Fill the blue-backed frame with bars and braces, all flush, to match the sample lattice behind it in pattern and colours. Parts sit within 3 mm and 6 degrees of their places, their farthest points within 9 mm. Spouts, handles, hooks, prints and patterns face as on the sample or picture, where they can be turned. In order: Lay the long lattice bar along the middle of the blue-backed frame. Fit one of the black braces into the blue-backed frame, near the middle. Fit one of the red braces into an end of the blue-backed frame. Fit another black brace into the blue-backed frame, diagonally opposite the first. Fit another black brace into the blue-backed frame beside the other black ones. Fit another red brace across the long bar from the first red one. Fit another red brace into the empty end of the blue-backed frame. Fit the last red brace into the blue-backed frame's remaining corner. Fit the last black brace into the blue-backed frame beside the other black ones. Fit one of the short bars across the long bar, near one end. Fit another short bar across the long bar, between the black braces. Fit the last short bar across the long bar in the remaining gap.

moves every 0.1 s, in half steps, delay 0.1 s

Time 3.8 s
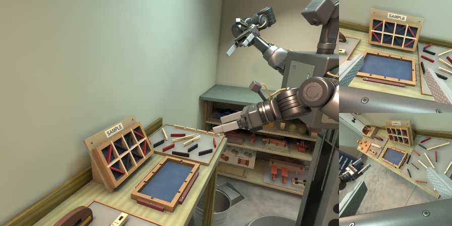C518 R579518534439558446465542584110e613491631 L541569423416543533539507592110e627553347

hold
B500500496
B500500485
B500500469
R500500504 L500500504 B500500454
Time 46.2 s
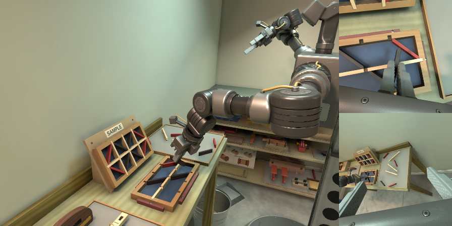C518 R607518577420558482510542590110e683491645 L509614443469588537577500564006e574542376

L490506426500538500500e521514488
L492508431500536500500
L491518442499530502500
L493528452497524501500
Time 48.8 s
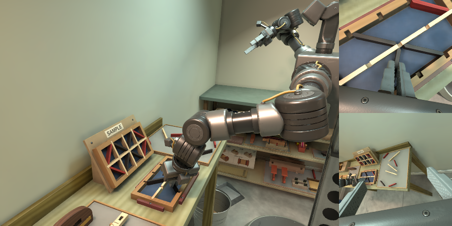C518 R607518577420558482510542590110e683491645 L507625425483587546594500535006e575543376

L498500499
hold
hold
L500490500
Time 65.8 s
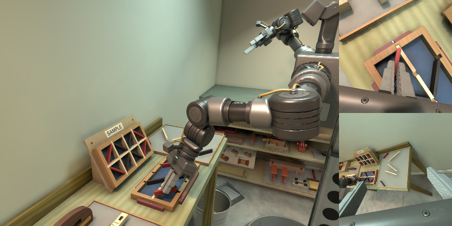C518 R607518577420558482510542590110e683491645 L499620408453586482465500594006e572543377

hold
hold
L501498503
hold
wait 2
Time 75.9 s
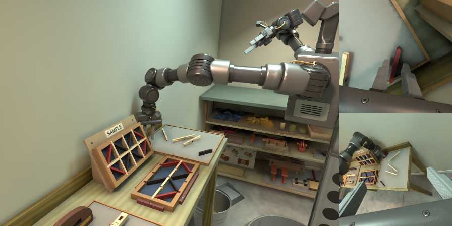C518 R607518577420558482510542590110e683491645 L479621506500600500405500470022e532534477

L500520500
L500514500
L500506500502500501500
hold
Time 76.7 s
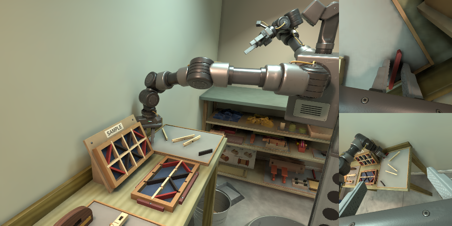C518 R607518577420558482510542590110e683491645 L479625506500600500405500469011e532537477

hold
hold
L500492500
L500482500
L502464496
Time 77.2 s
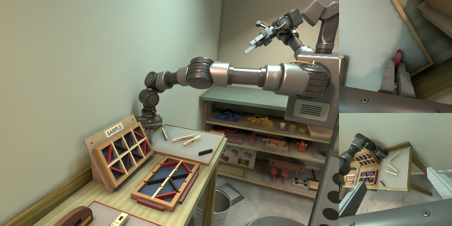C518 R607518577420558482510542590110e683491645 L479623506500600500405500469006e532535477

L506452492
L515456479
L523468462
L537482443501498498500
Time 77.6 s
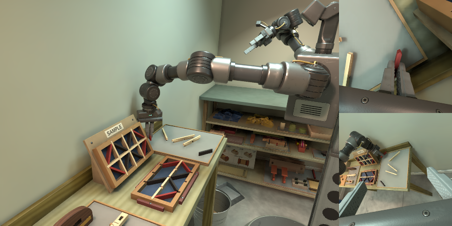C518 R607518577420558482510542590110e683491645 L482615502499600500405499469006e531528468

L548492426
L555500411e505482373
L560500407e513482379
L563502404
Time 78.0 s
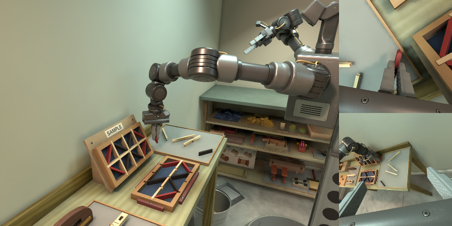C518 R607518577420558482509542590110e683491645 L491614487499600500405500469006e532524442

L562500406
L562500406498498499500
L563502404
L561502405
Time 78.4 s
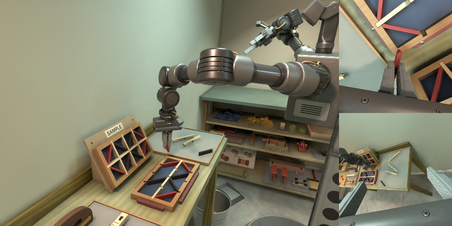C518 R607518577420558482509542590110e683491645 L504614468499600500405499468006e539525418

L556500405
L542500407501498498500
L523502409
L495502412
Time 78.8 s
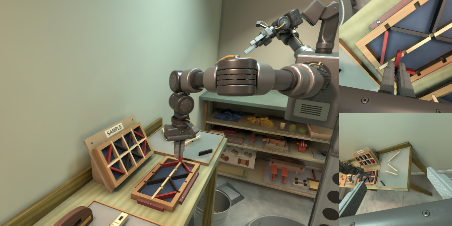C518 R607518577420558482509542590110e683491645 L514615448500600501406500467006e549530399

L468502417498498499500e525504468
L443502422
L426502425
L418504426497498501500
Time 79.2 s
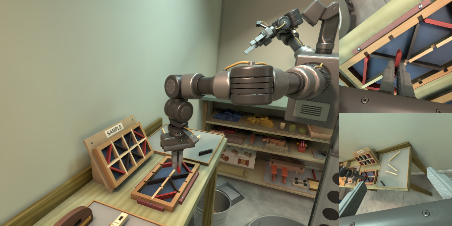C518 R607518577420558482510542590110e683491645 L504615429501600501406501466006e552530396

L419506429
L430516438
L442526451
L459526466
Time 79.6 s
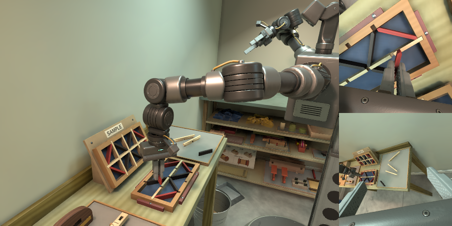C518 R607518577420558482510542590110e683491645 L491617417501600500406501465006e546531404

L474520480
L488510492
hold
hold
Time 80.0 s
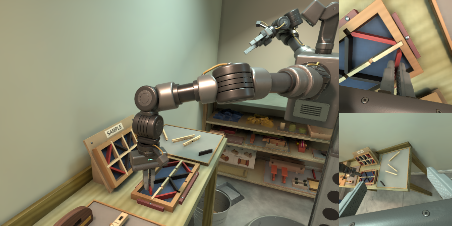C518 R607518577420558482510542590110e683491645 L487621413500600500406500465006e544532407

hold
hold
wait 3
L501500503500498500500
hold
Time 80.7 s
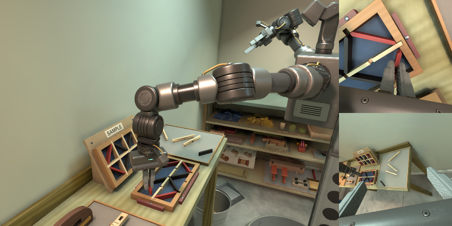C518 R607518577420558482510542590110e683491645 L487621414500600500406500465006e544532407

hold
hold
L501504498
L501508498502500501500
L501516498
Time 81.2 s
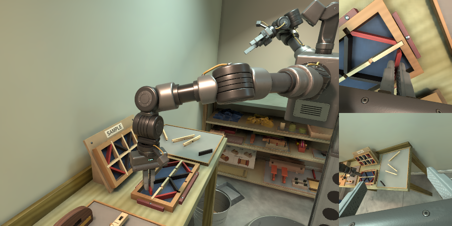C518 R607518577420558482510542590110e683491645 L487622414500600500406500465006e544533406

L501520498
L500524500
L500526500
L500528500
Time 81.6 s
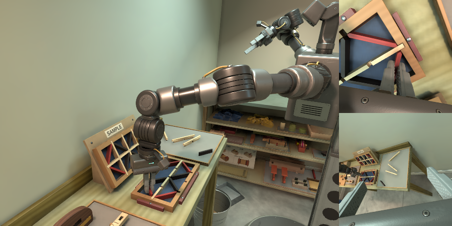C518 R608518577420557482509542590110e683491645 L487625414499600500407500464006e544534406

L498524499
hold
hold
hold
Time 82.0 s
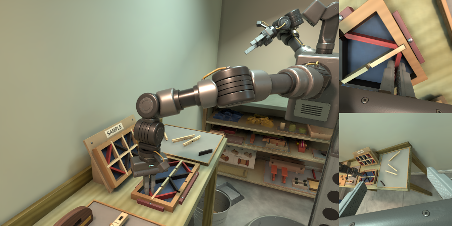C518 R608518577420557482509542590110e683491645 L487626414500600500407500464006e544535407

hold
L499508497
L499502497501502498516
hold
L498500499500500500500
hold
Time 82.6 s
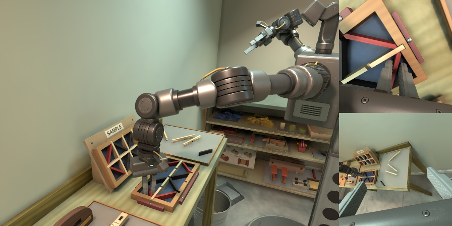C518 R607518577420558482510542590110e683491645 L487627413501600500406501465022e544535407

hold
L502490501
L500482500
L504466502500502500500
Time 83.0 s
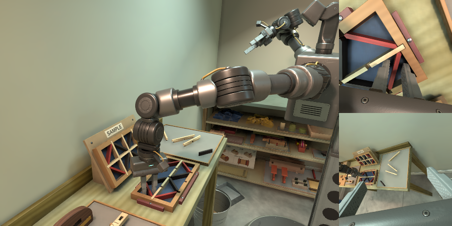C518 R607518577420558482510542590110e683491645 L487625414500600500406500465022e544534407

L507456508498504499500
L516458517496510498500
L526472529495518497500
L538486541492526498500
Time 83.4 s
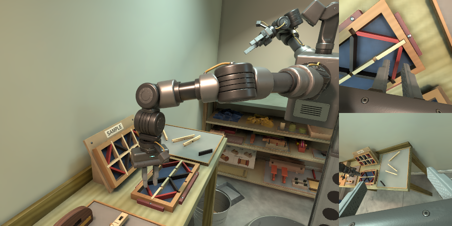C518 R607518577420558482510542590110e683491645 L489617416501600498405500470022e546531404

L546494552490532497500
L551498559487536498500
L554498563487538498500
L556498563487538498500
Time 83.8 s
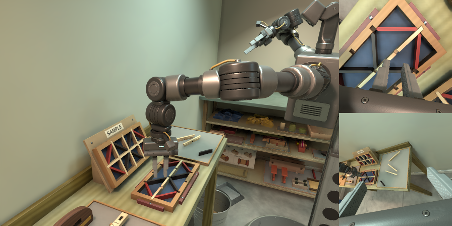C518 R607518577420558482510542590110e683491645 L499616427500600490400499493022e547530403

L554500563487538498500
L554500563487538500500e486486524
L552500562488538501500e483484530
L553498564489538504500e480474539
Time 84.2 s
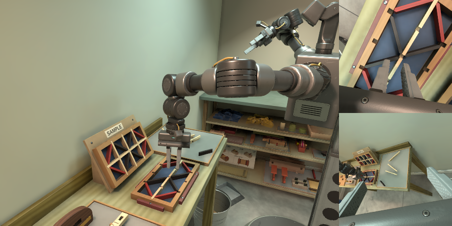C518 R607518577420558482510542590110e683491645 L510616440496598481402500520022e544527408

L553498564489538504500e477470551
L553498564489538504500e475470559
L551498563489538504500e473466576
L553498564488538505500e472466587
